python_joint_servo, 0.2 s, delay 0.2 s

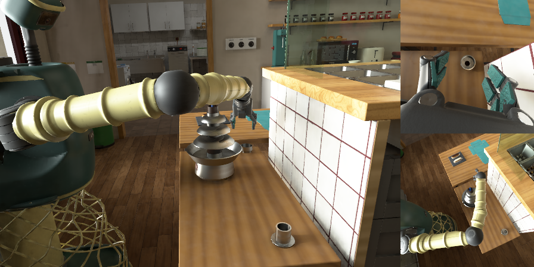R joints 103 23 75 87 111 48 -14, 852 131 162, 17 54 -83, 95 -32 -1, 79. Torso joints 505. Camera 551 -1090 541, 7 94 -32, 99 -9 -4
arm.servo_j([1.803, 0.401, 1.312, 1.512, 1.944, 0.838, -0.241])
arm.gripper.move(0.079)
torso.move(0.505)

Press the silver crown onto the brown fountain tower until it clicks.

arm.servo_j([1.609, 0.302, 1.419, 1.292, 2.044, 0.909, -0.681])
